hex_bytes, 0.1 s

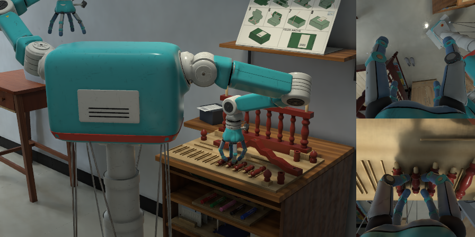R 207 702 1729, 0 100 0, 6 0 -100, 36, tips 0 -25 123, 25 0 123, 0 25 123, -25 0 123. L -463 242 2003, 0 100 0, 99 0 -11, 126, tips 0 73 123, 73 0 123, 0 -73 123, -73 0 123. Base. Camera 746, 0 30 95, 100 1 0

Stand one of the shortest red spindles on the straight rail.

80280183A800800800B6E800800800800800800800800800800800800800800800800800800000800800800800800800800800800800800800800800800
